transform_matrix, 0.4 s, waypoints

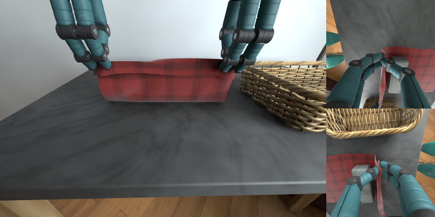R 407 -111 92, -1 -1 -100, -100 1 1, 0, tips 0 -8 146, 12 6 147, -12 5 147. L 405 104 97, 0 -1 -100, 100 0 0, 0, tips 0 9 146, 12 -5 147, -12 -3 147. Base. Head 0 32. Camera 186 0 137, 85 0 -52, 0 -100 0
right matrix: -0.007 -1.000 -0.005 0.407 -1.000 0.007 -0.006 -0.111 0.006 0.005 -1.000 0.092; gripper: 0.000; thumb: 0.000 -0.008 0.146; index: 0.012 0.006 0.147; middle: -0.012 0.005 0.147
left matrix: -0.005 1.000 0.002 0.405 1.000 0.005 -0.007 0.104 -0.007 0.002 -1.000 0.097; gripper: 0.000; thumb: 0.000 0.009 0.146; index: 0.012 -0.005 0.147; middle: -0.012 -0.003 0.147
base: 0.000 0.000 0.000
head: 0.001 0.550

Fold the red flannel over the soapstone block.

right matrix: -0.008 -1.000 -0.003 0.486 -1.000 0.008 -0.007 -0.112 0.007 0.003 -1.000 0.096; thumb: 0.000 0.009 0.137; index: 0.012 -0.009 0.141; middle: -0.012 -0.009 0.141
left matrix: -0.005 1.000 0.004 0.491 1.000 0.005 -0.005 0.104 -0.005 0.004 -1.000 0.099; thumb: 0.000 -0.009 0.137; index: 0.012 0.008 0.141; middle: -0.012 0.010 0.141
